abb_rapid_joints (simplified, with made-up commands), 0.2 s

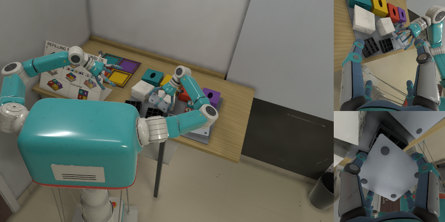R joints 44 60 -30 89 -75 96 55, 444 -303 973, -19 52 -83, -89 27 38, 119, tips 0 -67 124, 66 0 123, 0 66 123, -64 0 124. L joints 77 39 -54 104 -88 56 7, 447 -43 1110, 10 -75 -65, 30 -60 74, 126, tips 0 73 123, 73 0 123, 0 -73 123, -73 0 123. Torso joints 467. Base. Camera -695 -247 2023, 71 -7 -70, 0 -100 9
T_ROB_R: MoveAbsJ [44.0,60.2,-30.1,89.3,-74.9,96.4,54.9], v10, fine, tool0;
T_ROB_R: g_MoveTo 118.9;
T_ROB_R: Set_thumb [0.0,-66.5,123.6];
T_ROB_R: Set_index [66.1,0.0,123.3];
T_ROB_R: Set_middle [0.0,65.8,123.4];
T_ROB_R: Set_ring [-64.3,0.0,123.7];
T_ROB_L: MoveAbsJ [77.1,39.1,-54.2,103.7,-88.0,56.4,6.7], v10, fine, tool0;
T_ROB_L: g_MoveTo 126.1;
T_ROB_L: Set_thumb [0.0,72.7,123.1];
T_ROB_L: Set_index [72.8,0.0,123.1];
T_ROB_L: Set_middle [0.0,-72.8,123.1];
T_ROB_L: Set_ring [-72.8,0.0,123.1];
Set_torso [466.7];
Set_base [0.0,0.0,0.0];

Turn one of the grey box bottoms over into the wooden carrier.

T_ROB_R: MoveAbsJ [45.6,54.1,-28.5,82.4,-67.2,96.7,54.3], v300, fine, tool0;
T_ROB_R: g_MoveTo 104.0;
T_ROB_R: Set_thumb [0.0,-59.3,125.0];
T_ROB_R: Set_index [53.7,0.0,125.8];
T_ROB_R: Set_middle [0.0,53.4,125.8];
T_ROB_R: Set_ring [-52.8,0.0,125.8];
T_ROB_L: MoveAbsJ [67.9,39.2,-52.8,106.9,-94.9,44.0,9.8], v200, fine, tool0;
